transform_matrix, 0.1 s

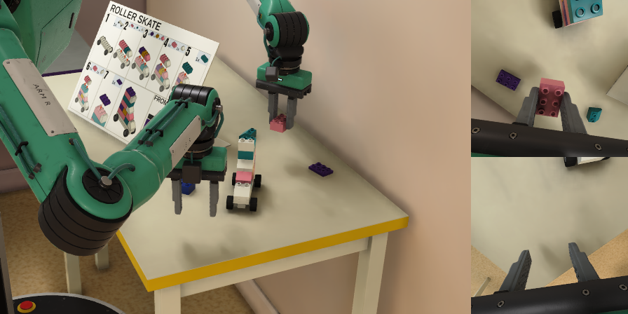R 418 -127 71, 1 1 -100, 100 -1 1, 54. L 562 189 115, 0 1 -100, -90 43 0, 30. Base. Camera 585 -1293 799, -7 88 -47, 100 10 3
right matrix: 0.015 1.000 0.013 0.418 1.000 -0.015 0.007 -0.127 0.008 0.013 -1.000 0.071; gripper: 0.054
left matrix: -0.430 -0.903 -0.001 0.562 -0.903 0.430 0.009 0.189 -0.008 0.004 -1.000 0.115; gripper: 0.030
base: 0.000 0.000 0.000

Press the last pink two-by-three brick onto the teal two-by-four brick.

right matrix: 0.015 1.000 0.013 0.417 1.000 -0.015 0.007 -0.127 0.007 0.013 -1.000 0.071
left matrix: -0.292 -0.957 -0.003 0.536 -0.957 0.292 0.008 0.145 -0.007 0.005 -1.000 0.141; gripper: 0.021
